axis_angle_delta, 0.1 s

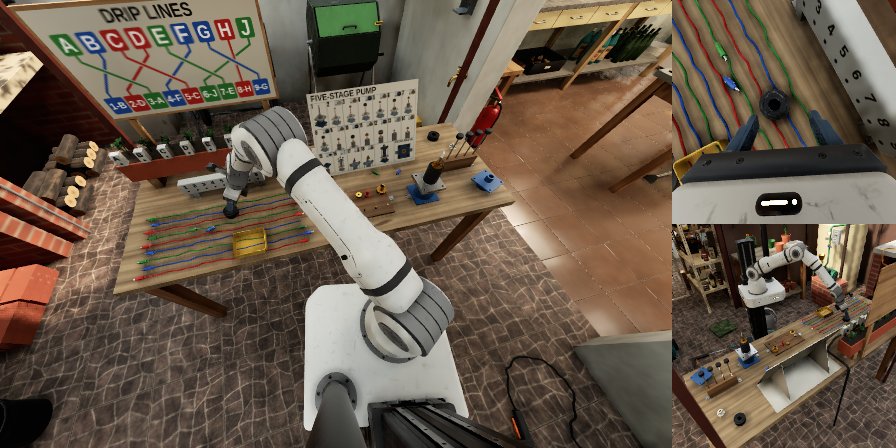R 557 523 77, 8 44 -90, 98 -20 0, 74. Base. Camera -8 147 788, 52 -3 -85, -5 -100 0

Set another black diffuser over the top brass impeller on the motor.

position: -0.1 2.8 -0.7; rotation: 0.38 -0.42 0.82 1.2
base: 0.0 0.0 0.0
